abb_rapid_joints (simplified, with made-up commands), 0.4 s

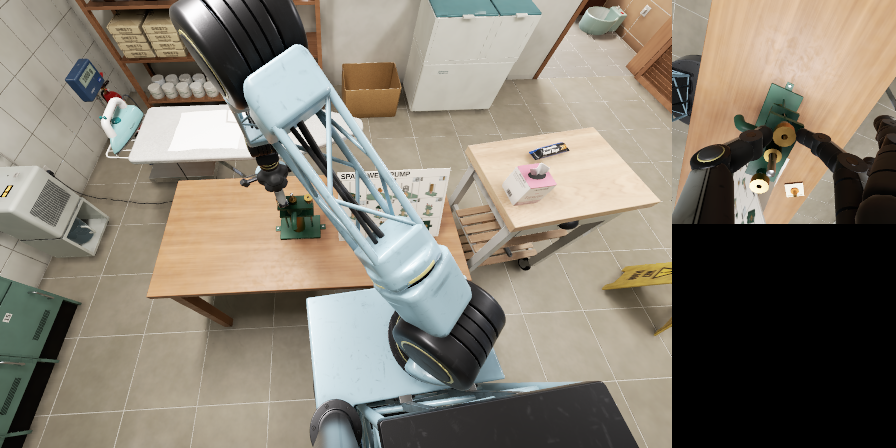R joints -41 47 -15 107 23 29 -5, 616 309 1037, 1 0 -100, 96 27 1, 30, tips 0 -27 175, 30 117 163, 0 26 178, -30 119 162. Torso joints 746. Base. Camera 5 195 1880, 49 -7 -87, -15 -99 0
MoveAbsJ [-40.9,46.7,-15.2,107.3,22.9,28.6,-5.3], v10, fine, tool0;
g_MoveTo 29.6;
Set_thumb [0.0,-27.0,175.3];
Set_index [30.3,116.7,162.8];
Set_middle [0.0,25.9,177.6];
Set_ring [-30.3,118.7,162.3];
Set_torso [745.9];
Set_base [0.0,0.0,0.0];

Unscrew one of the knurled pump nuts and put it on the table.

MoveAbsJ [-48.8,49.1,-25.7,107.1,37.2,32.4,30.2], v150, fine, tool0;
g_MoveTo 32.2;
Set_thumb [0.0,-28.7,175.3];
Set_index [30.3,121.7,159.3];
Set_middle [0.0,27.1,177.6];
Set_ring [-30.3,122.2,159.3];
Set_base [-0.2,0.0,0.0];
